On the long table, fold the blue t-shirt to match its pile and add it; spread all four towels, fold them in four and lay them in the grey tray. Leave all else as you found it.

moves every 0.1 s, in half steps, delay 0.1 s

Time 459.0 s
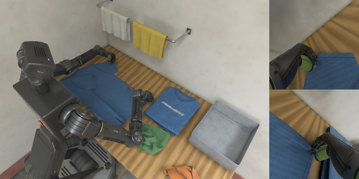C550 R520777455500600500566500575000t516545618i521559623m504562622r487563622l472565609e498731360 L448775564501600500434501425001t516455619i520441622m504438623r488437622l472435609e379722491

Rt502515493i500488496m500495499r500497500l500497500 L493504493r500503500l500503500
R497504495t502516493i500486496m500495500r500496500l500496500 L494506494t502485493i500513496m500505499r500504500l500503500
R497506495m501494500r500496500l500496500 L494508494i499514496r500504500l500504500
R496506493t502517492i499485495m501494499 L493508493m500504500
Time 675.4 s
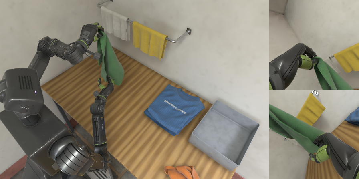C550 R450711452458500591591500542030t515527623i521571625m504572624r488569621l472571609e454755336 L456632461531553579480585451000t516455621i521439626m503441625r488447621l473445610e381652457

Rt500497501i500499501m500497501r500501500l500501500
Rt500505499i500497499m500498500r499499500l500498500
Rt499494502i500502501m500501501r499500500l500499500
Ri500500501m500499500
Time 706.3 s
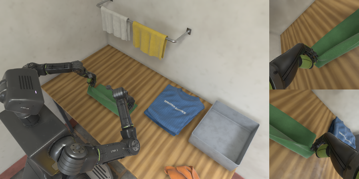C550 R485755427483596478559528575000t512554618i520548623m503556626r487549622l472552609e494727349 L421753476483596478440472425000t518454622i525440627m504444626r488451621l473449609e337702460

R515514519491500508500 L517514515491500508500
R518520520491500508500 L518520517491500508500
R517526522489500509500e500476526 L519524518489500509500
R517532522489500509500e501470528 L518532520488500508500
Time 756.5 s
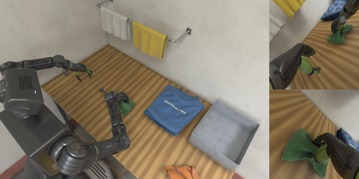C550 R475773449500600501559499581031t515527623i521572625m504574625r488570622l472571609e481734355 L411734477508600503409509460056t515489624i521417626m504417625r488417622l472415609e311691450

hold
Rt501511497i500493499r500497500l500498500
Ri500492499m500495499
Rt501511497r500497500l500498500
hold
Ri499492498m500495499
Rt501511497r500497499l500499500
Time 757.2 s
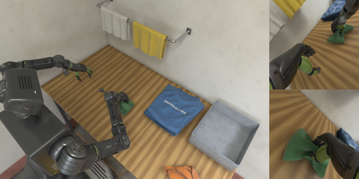C550 R475773449500600501559499581023t515531623i520569625m504570625r488566622l472567609e481734355 L411734477508600503409509460056t515489624i521417626m504417625r488417622l472415609e311691450

hold
hold
Rr500498500
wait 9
R499498496498502501500
R500488493
R501478494t501511497
R501470494l500499500
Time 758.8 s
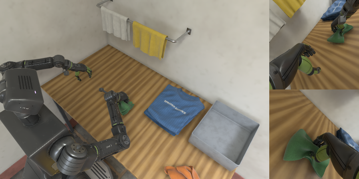C550 R475771449500600500559500581021t516532622i520568625m504568624r488566622l472567609e481734355 L411735478508600503409509460056t515489624i521417626m504417625r488417622l472415609e311691450

R499464496i500492499m500496500
R501460494r500498500
R502456496t501510497
R504454495498500501500t501512497i500491498m500496499r500497500l500498500
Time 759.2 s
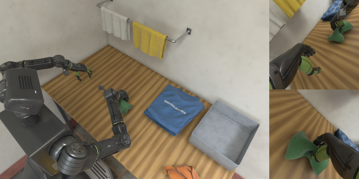C550 R475764448500600500559500580020t516532623i520567625m504568625r488565622l472566609e483732357 L411734478508600503409509460056t515489624i521417626m504417625r488417622l472415609e311690450

R504452495
R503454493500502500500m500496499
R503456493i500491498m500495499r500497499
R506460494t501512497l500499500
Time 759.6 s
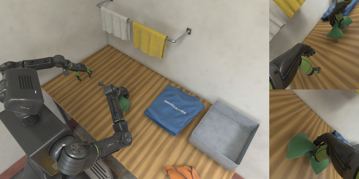C550 R476755448499600499560501580019t516533623i521567625m504567625r488564622l472564609e484729358 L411735478508600503409509460056t515489624i521417626m504417625r488417622l472415609e311690450

R506464494t501513496
R505468492499502498500i500490497r500497499
R505472492t501514496m500495498l501499500
R503474493e509486506
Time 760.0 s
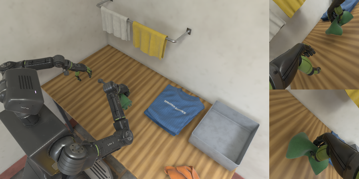C550 R477748447500600499561501579019t516533623i521566625m504566625r487563622l472563609e486726360 L411735478508600503409509460056t515489624i521417626m504417625r488417622l472415609e311690450

R502484496
hold
R501498497
hold
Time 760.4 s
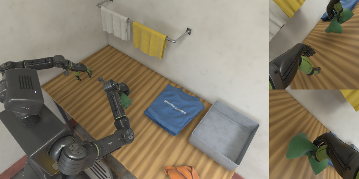C550 R478746447500600499561501579018t516533623i521566625m504566625r487563622l473563609e487725360 L411735478508600503409509460056t515489624i521417626m504417625r488417622l472415609e311691450

hold
hold
hold
R502496496
R511482488
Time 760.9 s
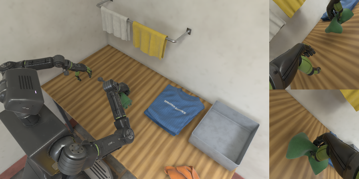C550 R478745446500600499561501579018t516533623i521566625m504566625r487563622l473563609e487725360 L411735478508600503409509460056t515489624i521417626m504417625r488417622l472415609e311691450

R521468481503502501500
R527460475e530478488
R530458473e541466485
R537456469500502500500e537468483
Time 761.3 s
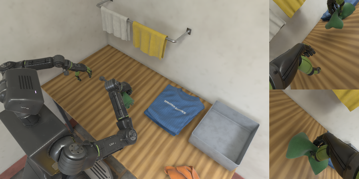C550 R484737442500600500562500579018t516533623i521566625m504566625r487563622l473563609e493721357 L411734477508600503409509460056t515489624i521417626m504417625r488417622l472415609e311691450

R540458467
R545458463500502500500
R552464459
R557470456502502499500
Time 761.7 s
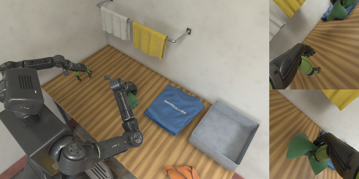C550 R495729434500600500563500578018t516533623i521566625m504566625r487563622l473563609e499717352 L411735478508600503409509460056t515489624i521417626m504417625r488417622l472415609e311690450

R562476452503504498500
R564482451503504498500
R564484451503502498500
R566486452502502496500
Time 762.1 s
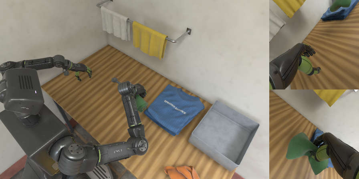C550 R507726425501600502564498577018t516533623i521566625m504566625r487563622l473563609e505716341 L411734477508600503409509460056t515489624i521417626m504417625r488417622l472415609e311690450

R565488453502502496500
R560490456503502498500e521492448
R556494458503502498500e519490449
R551494462
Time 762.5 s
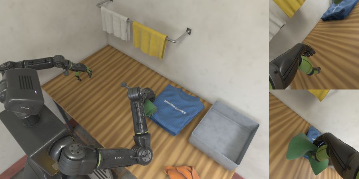C550 R520724416503600504565495576018t516533623i521566625m504566625r487563622l473563609e510714330 L411735477508600503409509460056t515489624i521417626m504417625r488417622l472415609e310690450

R548496464503502498500
R544496469
R539496472501502497500
R524498482
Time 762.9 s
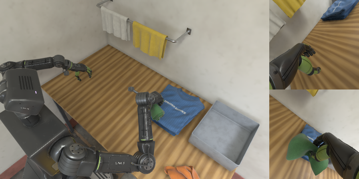C550 R530723410504600505566493575018t516533623i521566625m504566625r487563622l473563609e512713322 L411734477508600503409509460056t515489624i521417626m504417625r488417622l472415609e311690450

R505498492502500499500
hold
R499498498
hold
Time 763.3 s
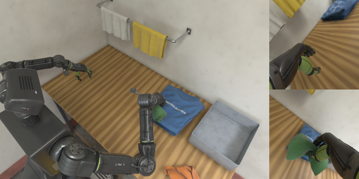C550 R531724409504600506566493575018t516533623i521566625m504566625r487563622l473563609e512713321 L411735477508600503409509460056t515489624i521417626m504417625r488417622l472415609e311690450

B501496500
B504486500
R502498496 B508475500
B512464500
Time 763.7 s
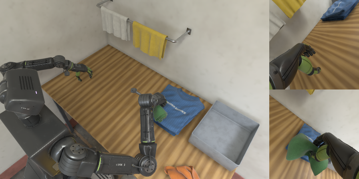C550 R537723406505600506566493575018t516533623i521566625m504566625r487563622l473563609e517714318 L417735475509600503409509460056t515489624i521417626m504417625r488417622l472415609e316691448

L510496493501500502500 B515455500
B518447500
B519443500
B520440500
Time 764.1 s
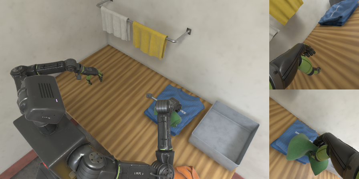C550 R561724396504600506566493575018t516533623i521566625m504566625r487563622l473563609e538714309 L441735465508600503409509460056t515489624i521417626m504417625r488417622l472415609e338691439

B520438499
B520439499
B519442500
B517448500
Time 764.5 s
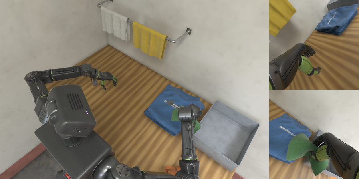C550 R583724386504600506566493575018t516533623i521566625m504566625r487563622l473563609e563713299 L464734455508600504409509460056t515489624i521417626m504417625r488417622l472415609e363691428

B515455500
L493498500 B512464500
B508476500
B504487500
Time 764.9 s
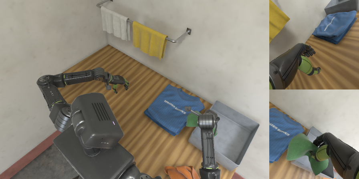C550 R600724379504600506566493575018t516533623i521566625m504566625r487563622l473563609e579713292 L480734448508600504409508460056t515489624i521417626m504417625r488417622l472415609e378690421

hold
hold
hold
hold
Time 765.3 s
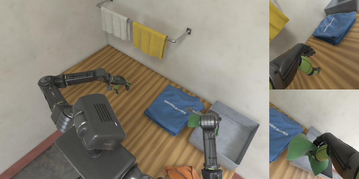C550 R599723380505600506566493575018t516533623i521566625m504566625r487563622l473563609e580713291 L479735448508600503409509460056t515489624i521417626m504417625r488417622l472415609e379690421

hold
hold
hold
hold
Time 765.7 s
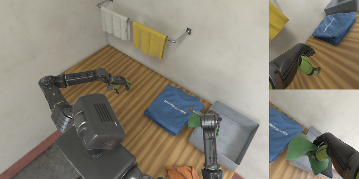C550 R600724379504600506566493575018t516533623i521566625m504566625r487563622l473563609e580713291 L480734448508600503409509460056t515489624i521417626m504417625r488417622l472415609e379691421

hold
hold
R526498500
R553498501500500500500
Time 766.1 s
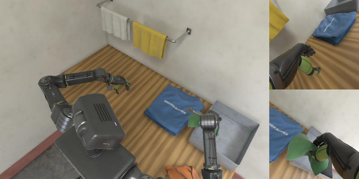C550 R603724380504600506566493575018t516533623i521566625m504566625r487563622l473563609e580713292 L480734448508600503409509460056t515489624i521417626m504417625r488417622l472415609e379691421

R565500501
R566502502498500501500
R569504503
R572506503
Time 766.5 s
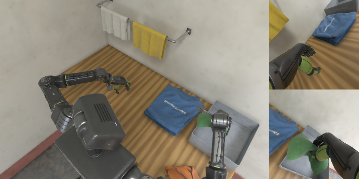C550 R618725381503600504566495575018t516533623i521566625m504566625r487563622l473563609e581710294 L480734448508600503409509460056t515489624i521417626m504417625r488417622l472415609e379691421

R570508504499500498500
R567512507
R558518508498500501500
R548524507
